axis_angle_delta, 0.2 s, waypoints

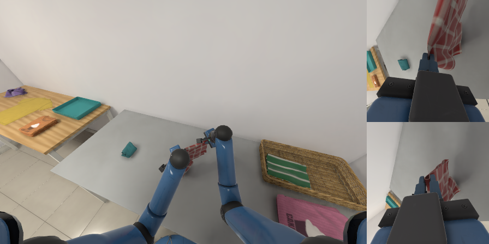R 599 -143 1064, 51 16 -84, -74 -42 -53, 13. L 503 36 1063, 61 11 -79, -68 -43 -59, 4. Base. Head 0 42. Camera 114 0 1656, 74 0 -67, 0 -100 0

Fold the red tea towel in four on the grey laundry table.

right position: 0.1 0.1 0.8; rotation: 0.36 -0.58 -0.73 6.9; gripper: 0.6
left position: 1.9 0.4 0.8; rotation: 0.56 -0.40 -0.72 6.2; gripper: 0.5
base: 0.0 0.0 0.0
head: 0.0 0.1
